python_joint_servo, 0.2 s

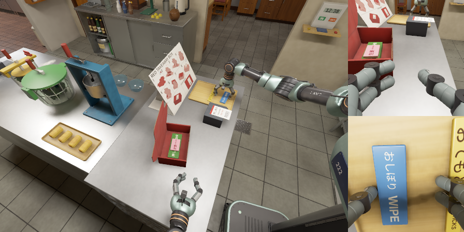R joints 24 53 56 47 -91 -15, 455 -655 22, 1 0 -100, 98 -20 1, 77, tips 0 -47 145, 12 46 146, -12 47 146. L joints 25 -1 77 71 -94 11, 549 4 117, -1 -95 -31, -100 1 -1, 30, tips 0 25 146, 12 -23 146, -12 -22 147. Torso joints 737. Base. Camera 535 243 796, 19 -62 -76, -96 -28 -1
right.servo_j([0.420, 0.919, 0.972, 0.818, -1.584, -0.262])
right.gripper.move(0.077)
right.move_thumb(0.000, -0.047, 0.145)
right.move_index(0.012, 0.046, 0.146)
right.move_middle(-0.012, 0.047, 0.146)
left.servo_j([0.435, -0.024, 1.338, 1.237, -1.633, 0.184])
left.gripper.move(0.030)
left.move_thumb(0.000, 0.025, 0.146)
left.move_index(0.012, -0.023, 0.146)
left.move_middle(-0.012, -0.022, 0.147)
torso.move(0.737)
base.move(0.000, 0.000, 0.000)

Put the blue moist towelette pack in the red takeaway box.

right.servo_j([0.416, 0.921, 0.979, 0.821, -1.585, -0.258])
right.move_thumb(0.000, -0.048, 0.145)
left.servo_j([0.435, -0.023, 1.337, 1.237, -1.633, 0.184])
left.move_thumb(0.000, 0.025, 0.145)
left.move_middle(-0.012, -0.023, 0.147)
